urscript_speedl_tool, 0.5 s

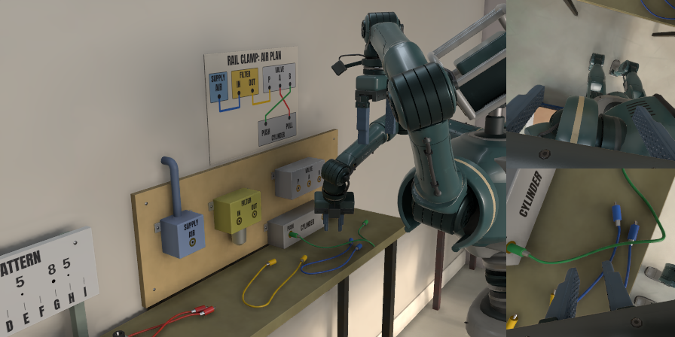R 218 581 1439, 4 91 41, 99 1 -11, 30. L 249 221 1051, 0 100 0, 64 0 77, 110. Base. Camera 677, -1 27 96, 100 3 0

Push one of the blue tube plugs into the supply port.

speedl(in_tool([-0.046, 0.092, 0.074, -0.34, 0.01, 0.78]), a=5) # right
rq_move(187) # right
speedl(in_tool([0.000, 0.000, 0.000, 0.00, 0.00, 0.00]), a=5) # left
rq_move(0) # left
set_base([0.000, 0.000, 0.000])
